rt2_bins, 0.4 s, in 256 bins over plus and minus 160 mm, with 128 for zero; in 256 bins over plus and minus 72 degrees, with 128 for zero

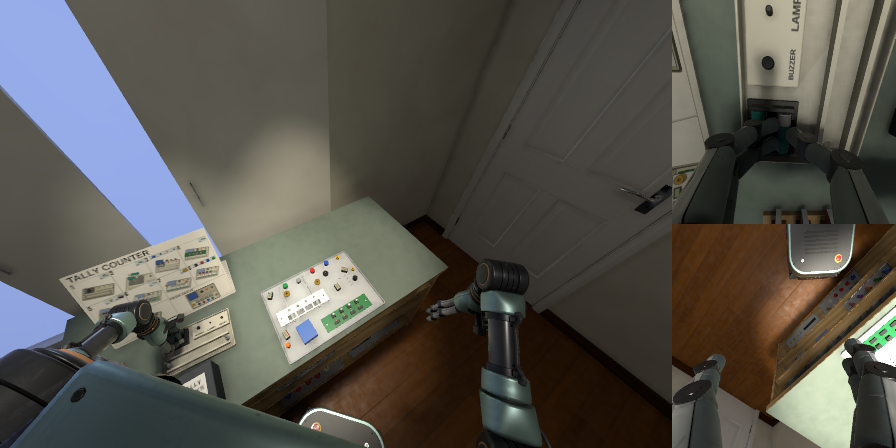R 452 -258 1014, 0 0 -100, 0 100 0, 126, tips 0 -75 146, 12 74 147, -12 74 147. L 239 626 814, 0 0 -100, -74 -67 0, 6, tips 0 11 145, 12 -12 146, -12 -12 146. Base. Head 14 46. Camera 131 21 1664, 68 16 -72, 23 -97 0

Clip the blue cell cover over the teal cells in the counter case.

0 128 128 128 128 128 128 0 128 128 128 128 128 128 128 128 128 131 117 141 128 128 122 193 128 140 128 128 117 129 128 117 129 128 128 128 128 128
